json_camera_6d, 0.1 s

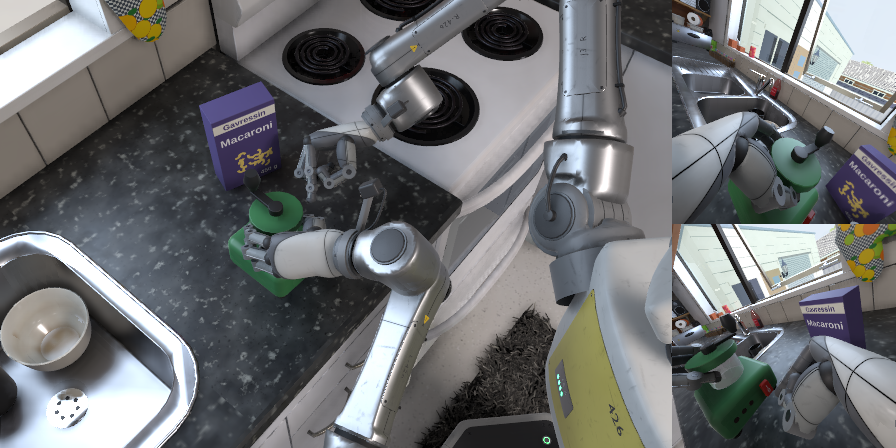R -38 -47 1110, -30 95 0, -93 -30 21, 0, tips 23 48 87, 19 50 134, 7 47 80, -11 43 71. L -85 2 1000, -31 -29 90, 92 -32 21, 54, tips 13 -17 134, 25 -89 135, 7 -85 135, -11 -81 132. Camera 1882, -1 -57 -82
{"right": {"position": [-0.038, -0.047, 1.110], "rotation": [-0.197, -0.062, -0.978, -0.933, -0.295, 0.206], "gripper": 0.000, "thumb": [0.023, 0.048, 0.087], "index": [0.019, 0.050, 0.134], "middle": [0.007, 0.047, 0.080], "ring": [-0.011, 0.043, 0.071]}, "left": {"position": [-0.085, 0.002, 1.000], "rotation": [-0.225, -0.901, -0.371, 0.923, -0.319, 0.215], "gripper": 0.054, "thumb": [0.013, -0.017, 0.134], "index": [0.025, -0.089, 0.135], "middle": [0.007, -0.085, 0.135], "ring": [-0.011, -0.081, 0.132]}}

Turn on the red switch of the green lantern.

{"right": {"position": [-0.038, -0.047, 1.111], "rotation": [-0.197, -0.063, -0.978, -0.933, -0.294, 0.206], "gripper": 0.000, "thumb": [0.023, 0.048, 0.087], "index": [0.019, 0.052, 0.135], "middle": [0.007, 0.047, 0.080], "ring": [-0.011, 0.043, 0.071]}, "left": {"position": [-0.085, 0.002, 0.998], "rotation": [-0.225, -0.901, -0.372, 0.923, -0.319, 0.215], "gripper": 0.039, "thumb": [0.014, -0.051, 0.125], "index": [0.024, -0.074, 0.134], "middle": [0.006, -0.072, 0.133], "ring": [-0.011, -0.082, 0.132]}}
